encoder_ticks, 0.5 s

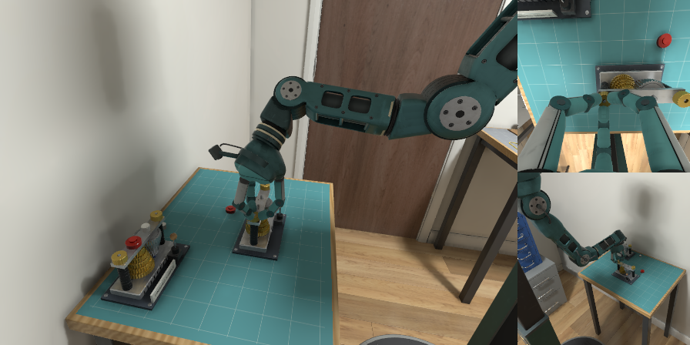R joints 7 18 76 38 -75 110, 536 11 106, 8 1 -100, -53 -85 -5, 12, tips 0 -13 149, 13 8 150, -13 8 151. Torso joints 824. Base. Camera 439 497 461, 16 -87 -47, -98 -20 3
2130,2257,2916,2484,1198,3296,12,0,-13,149,13,8,150,-13,8,151,824,0,0,2048

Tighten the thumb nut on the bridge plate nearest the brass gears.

2127,2254,2914,2478,1211,3300,0,0,-11,147,5,2,145,-4,2,145,824,0,0,2048
